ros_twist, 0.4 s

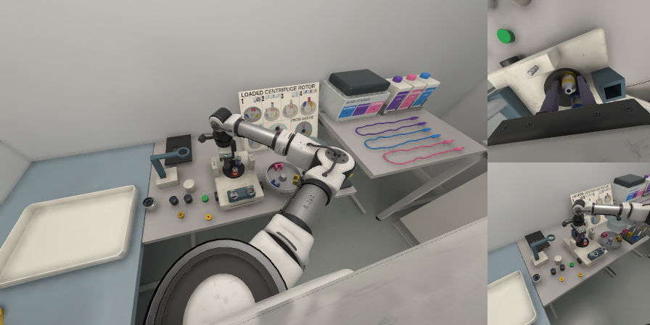R 720 -93 875, 0 0 -100, 99 -16 0, 32. Base. Head -17 50. Camera 243 -23 1449, 61 -19 -77, -30 -95 0

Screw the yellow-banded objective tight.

twist: {linear: {x: -0.001, y: 0.000, z: -0.001}, angular: {x: 0.00, y: 0.00, z: 2.07}}
gripper: {position: 0.032}
cmd_vel: {linear: {x: 0.000, y: 0.000}, angular: {z: 0.000}}
head: {pan: 0.00, tilt: 0.00}
